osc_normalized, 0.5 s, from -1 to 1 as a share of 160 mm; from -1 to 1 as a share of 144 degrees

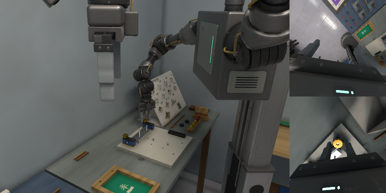R 340 -401 75, 0 0 -100, -90 -44 0, 39. L 427 477 587, 0 0 -100, 0 -100 0, 110. Base. Camera 381 856 703, -3 -93 -36, -100 2 2

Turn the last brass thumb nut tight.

[-0.001, 0.003, 0.000, 0.000, 0.000, 0.207, 0.29, 0.000, 0.000, 0.000, 0.000, 0.000, 0.000, -1.00, 0.000, 0.000, 0.000]
